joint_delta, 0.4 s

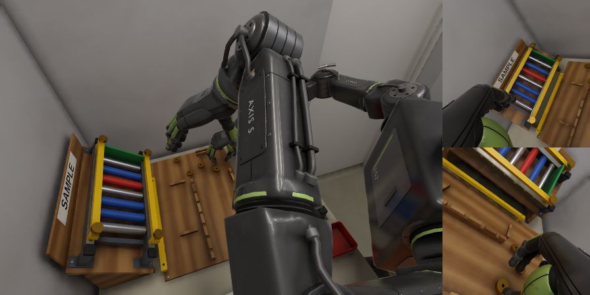R joints 61 54 -75 101 53 -42 27, 550 -202 86, 13 6 -99, 88 46 14, 30, tips 15 24 124, 23 69 125, 7 69 125, -10 40 66, -21 39 59. L joints 124 32 -82 101 89 -97 69, 454 90 460, 0 0 -100, -100 0 0, 96, tips 15 12 123, 21 -106 124, 4 -106 125, -13 -107 122, -28 -104 102. Torso joints 464. Base. Camera 306 403 782, 26 -67 -70, -95 -30 -6

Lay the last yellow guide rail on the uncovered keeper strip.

R495364515434400457581488t501510498i500494499m500494498r500500499l500500499 L499499499498499501499500 B500500500
